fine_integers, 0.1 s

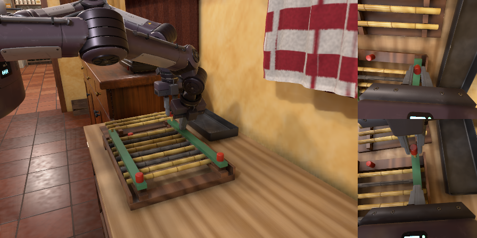R 598 117 76, -8 48 -87, 99 17 0, 0. L 580 219 98, 0 1 -100, 98 17 0, 19. Base. Camera 385 -742 430, 21 91 -35, 97 -24 -3
59808,11733,7559,-17471,-20802,-4594,0,57979,21938,9789,-20173,-24020,-83,1897,0,0,0

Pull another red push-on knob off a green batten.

59840,11688,6760,-17537,-20836,-4541,14,58163,21918,9761,-20175,-24013,-72,0,-1,-3,1
